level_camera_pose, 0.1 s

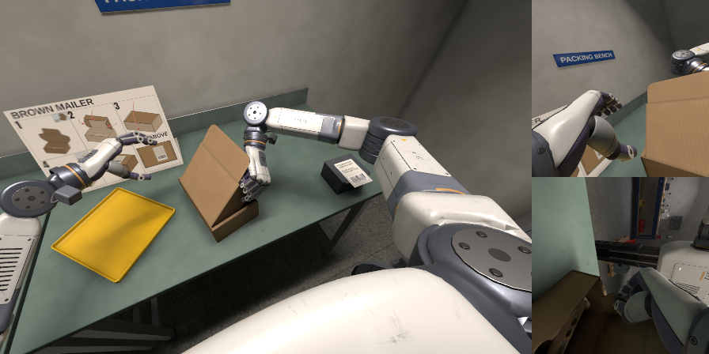R -67 450 316, -61 68 -41, 63 10 -77, 0, tips 18 43 121, 17 55 123, 6 45 63, -10 43 56, -22 42 51. L -316 366 378, 50 71 50, -12 63 -77, 78, tips 15 0 124, 21 -93 125, 4 -94 125, -12 -93 122, -27 -94 107. Base. Head -26 49. Camera 578, 0 76 65, 100 0 0
R483613329439568459563510423000t500500500i500500500m500500500r500500500l500500500 L421591344550571550488563423078t500500500i500500500m500500500r500500500l500500500 B500500500 E500500

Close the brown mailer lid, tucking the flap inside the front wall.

R483613329440569459563510423000t507531481i508466478 L427597336552568551475569432081t500502500i500499500r500498500l499497499
